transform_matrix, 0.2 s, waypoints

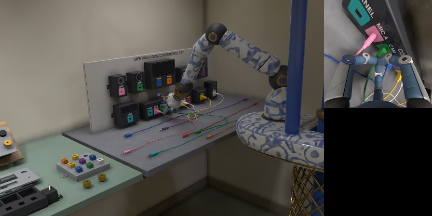R 701 75 47, 75 -13 -65, 20 -89 41, 0, tips 0 -9 133, 4 3 131, -8 6 134. Base. Camera -556 1262 526, 71 -65 -26, -69 -73 -5
matrix: 0.632 0.202 0.748 0.701 0.441 -0.888 -0.133 0.075 0.637 0.414 -0.650 0.047; gripper: 0.000; thumb: 0.000 -0.009 0.133; index: 0.004 0.003 0.131; middle: -0.008 0.006 0.134
base: 0.000 0.000 0.000

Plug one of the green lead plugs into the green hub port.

matrix: 0.629 0.199 0.752 0.709 0.441 -0.888 -0.133 0.075 0.641 0.415 -0.646 0.047; gripper: 0.003; thumb: 0.000 0.005 0.122; index: -0.010 -0.006 0.118; middle: 0.010 -0.006 0.117
